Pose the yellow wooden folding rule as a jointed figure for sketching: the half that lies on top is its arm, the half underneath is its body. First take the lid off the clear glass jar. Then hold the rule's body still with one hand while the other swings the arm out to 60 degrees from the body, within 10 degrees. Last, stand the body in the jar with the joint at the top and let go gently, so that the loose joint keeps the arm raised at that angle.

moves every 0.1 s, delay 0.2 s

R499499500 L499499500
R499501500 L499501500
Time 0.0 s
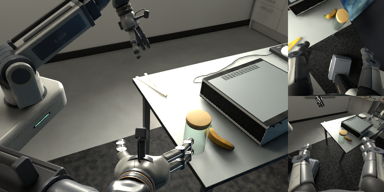C538 R505601337521542588598486483126t500425646i512574647m488574647e470581293 L497615467541586470481476405126t500575645i512426647m488426647e452572472

R499505500e500506500 L499505500e500506500
R499511500e500513500 L499511500e500513500
R499518500e500520500 L499518500e500520500
R499523500e500524500 L499523500e500524500
R499526500e500526500 L499526500e499526499
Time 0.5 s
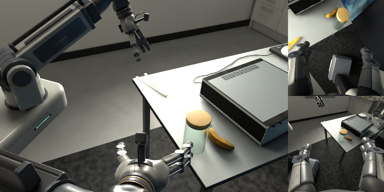C538 R505606337521542588598486483126t500425646i512574647m488574647e470586293 L497620468540587470481476405126t500575645i512426647m488426647e453577472

R499526499e500526500 L499525500e500526499
R499524499e500525500 L499524499e500525500
R499522500e500523500 L499522499e500523500
R499518500e500519500 L499518500e500519500
R499516500e500518500 L499516500e500518500
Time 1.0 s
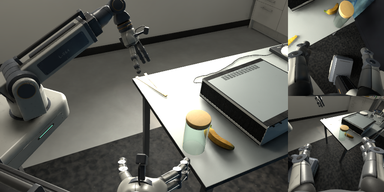C538 R505619337521542588598486483126t500425646i512574647m488574647e469599293 L497633467541586470481476405126t500575645i512426647m488426647e452590472

R499518500e500519500 L499518500e500520500
R499521500e500522500 L500521500e500522500
R499522500e500523500 L500522500e500523500
R499522500e500523500 L499522500e500524500
R499522500e500523500 L499522500e499524500
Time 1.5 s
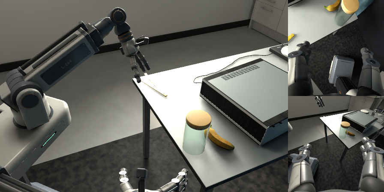C538 R505630337521542588598486483126t500425646i512574647m488574647e469610293 L497644468541586470481476405126t500575645i512426647m488426647e453600472

R500521500e500523500 L499521500e500523500
R500518500e500520500 L499518500e500520500
R499512500e500514500 L499512500e500514500
R499505500 L499505500
hold
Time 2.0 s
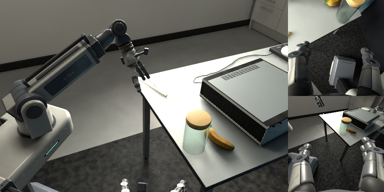C538 R505640337521542588598486483126t500425646i512574647m488574647e470620293 L497654468540587470481476405126t500575645i512426647m488426647e453611472

hold
hold
hold
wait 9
R501500505500501500500 L500503506501501500500t500497500i500503500m500503500
R505502513499502500500 L500507514503503501500t500489500i500511500m500511500
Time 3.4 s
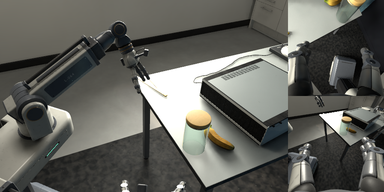C538 R505641337522542588598486483126t500425646i512574647m488574647e470621293 L497655468540587470481476405126t500575645i512426647m488426647e452611472

R510504524499504501500 L500513526505505502500t500488500i500512500m500512500
R514506533499506501500 L500518535507507502500t500490500i500511500m500511500
R517508539498508501500 L501522542508508502500t500492500i500511500m500511500
R519509543498508502500 L501524544509509503500t500494500i500511500m500511500
R520508545498508502500 L501525546509509504500t500494500i500511500m500511500
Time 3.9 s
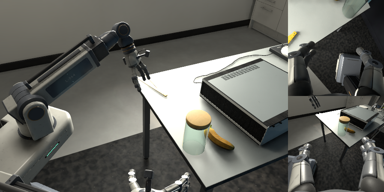C538 R512644352529544585596488474126t500425646i512574647m488574647e471622306 L497664484534591475471485405099t500559646i512444647m488444647e456615482

R520509545498509501500 L501524547509509504500t500494499i500511499m500511499
R519509544498509501500 L501524547509509503500t500493500i500511495m500511495
R519509544498509501500 L500524546509509504500t500492500i500512490m500512490
R520508544498509501500 L501525545509509504500t500491499i500513485m500513485
R519508544499509501500 L501524546508509504500t500491495i500511488m500511488
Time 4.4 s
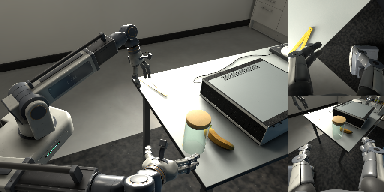C538 R523650376540548578591489460126t500425646i512574647m488574647e474625328 L497678509524596484456496410069t500549646i512463640m488463640e464623499

R519509544499509501500 L501524546508510504500t500491492i500510494m500510494
R519509545499508501500 L501524546508510505500t500491488i500510498m500510498
R520508545499508501500 L501524545508510505500t500489488i500511500m500511500
R520508544499509501500 L501524545508510505500t500490492i500505500m500505500
R519508544499509500500 L500524546507510505500t500492496i500505500m500505500
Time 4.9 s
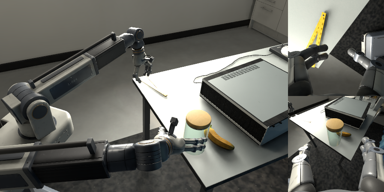C538 R533654397548551571585491449126t500425646i512574647m488574647e478628352 L498690530515599492442502419040t500534633i512478631m488478631e471632517

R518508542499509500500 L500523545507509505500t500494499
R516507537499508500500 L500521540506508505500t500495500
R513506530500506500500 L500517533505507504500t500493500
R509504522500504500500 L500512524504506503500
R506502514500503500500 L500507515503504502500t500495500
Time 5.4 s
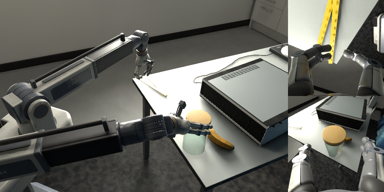C538 R542659417557552563577491437126t500425646i512574647m488574647e483630373 L498703553505600500429504430024t500524630i512482631m488482631e478641533

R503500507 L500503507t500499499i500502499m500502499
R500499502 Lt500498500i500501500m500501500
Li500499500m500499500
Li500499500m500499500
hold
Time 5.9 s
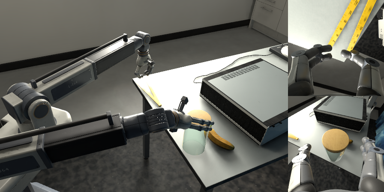C538 R544660422559552562576491435126t500425646i512574647m488574647e484631377 L498705557503600503426504432019t500519629i512483630m488483630e479643536

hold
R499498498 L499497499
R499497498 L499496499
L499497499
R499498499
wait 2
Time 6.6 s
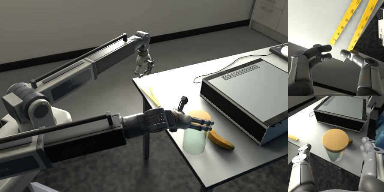C538 R544659421559552562576491435126t500425646i512574647m488574647e484631377 L498705557503600503426504432019t500519630i512482630m488482630e479643536

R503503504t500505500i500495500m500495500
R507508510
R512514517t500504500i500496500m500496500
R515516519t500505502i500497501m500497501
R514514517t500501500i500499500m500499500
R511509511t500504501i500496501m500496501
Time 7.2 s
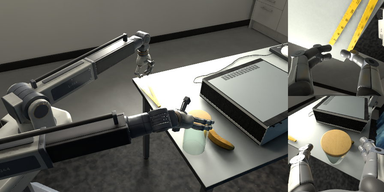C538 R548665427559552562576491435120t500431646i512568647m488568647e488635382 L498705557503600503426504432019t500519630i512482630m488482630e479643536

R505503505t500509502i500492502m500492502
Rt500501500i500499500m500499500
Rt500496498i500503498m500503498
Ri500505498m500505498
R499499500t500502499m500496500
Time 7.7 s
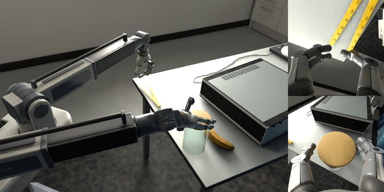C538 R551667430559552562576491435113t500435647i512565648m488565648e491638385 L498705557503600503426504432019t500519630i512482630m488482630e479643536

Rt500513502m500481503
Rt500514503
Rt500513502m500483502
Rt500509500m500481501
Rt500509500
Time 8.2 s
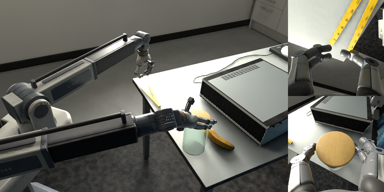C538 R551668430559552562576491435100t500444648i512567647m488554649e491638385 L498705557503600503426504432019t500519630i512482630m488482630e479643536

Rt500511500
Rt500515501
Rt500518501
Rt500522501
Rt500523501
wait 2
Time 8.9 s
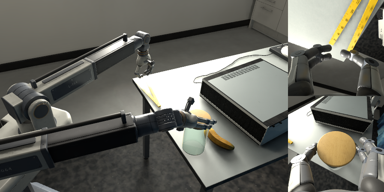C538 R551668431559552562576491435097t500448648i512567647m488557649e491638385 L498705557503600503426504432019t500519630i512482630m488482630e479643536

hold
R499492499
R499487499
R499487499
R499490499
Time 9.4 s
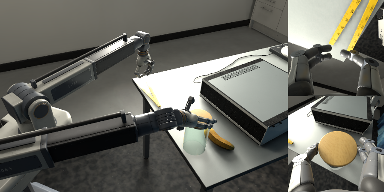C538 R551665431559552562576491435096t500450649i512567647m488559649e491636385 L498705557503600503426504432019t500519630i512482630m488482630e479643536

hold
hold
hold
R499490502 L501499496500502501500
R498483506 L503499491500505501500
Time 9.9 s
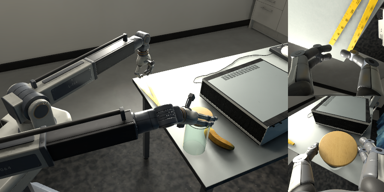C538 R551663430559552562576491435096t500450649i512567647m488559649e491634385 L498705557503600503426504432019t500519630i512482630m488482630e479643536

R493483521 L506500485499509502500
R487489537 L509500480499512502500
R483494548 L511501476498514503500
R482499551 L512501473498516503500
R483512549 L512501472498516503500
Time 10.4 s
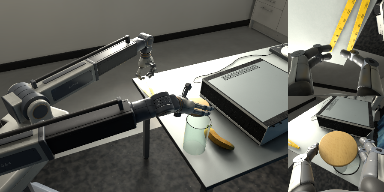C538 R547658444559552562576491435096t500450649i512567647m488559649e488629397 L502705549500600501416500445019t500519630i512482630m488482630e484643530

R485525544 L512501473498516503500
R489539533 L511501477498514503500
R491547524 L509501481499511503500
R492552519 L506500485499508502500
R493552518 L504499490499506501500
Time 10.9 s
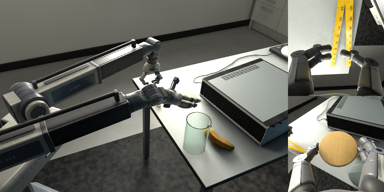C538 R540676465559552562576491435096t500450649i512567647m488559649e482642414 L508707535494600499405493470019t500519630i512482630m488482630e492645520

R493551518 L502499495
R493548516
R494540513 L499498499
R496530508
R498521503
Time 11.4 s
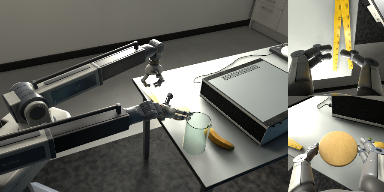C538 R537699473559552562576491435096t500450649i512567647m488559649e480664422 L509707534493600498404493474019t500519630i512482630m488482630e494645518

R499514501
R499507500
hold
hold
hold
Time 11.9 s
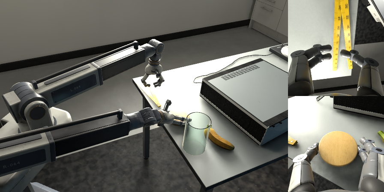C538 R537706475559552562576491435096t500451649i512567647m488559649e480671423 L509707534493600498404493474019t500519630i512482630m488482630e493645518

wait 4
Rt500509500m500488501
Rt500501500m500500501
Rt500498500i500502500m500501500
Rt500497500i500503500m500502500
Rt500496500i500504500m500502500
Rt500487500i500505500m500507500
Rt500486498i500502500m500507499
Rt500487497i500498500m500504499
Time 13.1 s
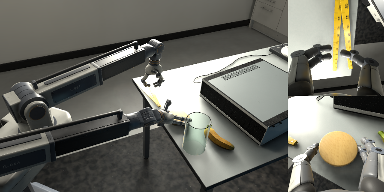C538 R537706475559552562576491435104t500446649i512572646m488564648e480670423 L509707534493600498404493474019t500519630i512482630m488482630e493645518

Rt500492497i500496500m500501499
Rt500495498m500501499
R499495499t500497499 L499501499
R497488498 L499505499
R495480495 L499509498
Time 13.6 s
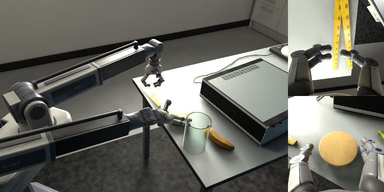C538 R537706475559552562576491435122t500430646i512570646m488569647e480670423 L509707534493600498404493474019t500519630i512482630m488482630e493645518

R493474493 L499512499
R494473493 L499512499
R495478495 L499510500
R497486497 L499506499
R498493498
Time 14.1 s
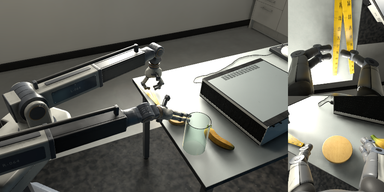C538 R534696472559552562576491435123t500429646i512570646m488570647e477661421 L509713533493600498404493474019t500519630i512482630m488482630e493650518

hold
hold
hold
L500499500
L500500500
L499501500
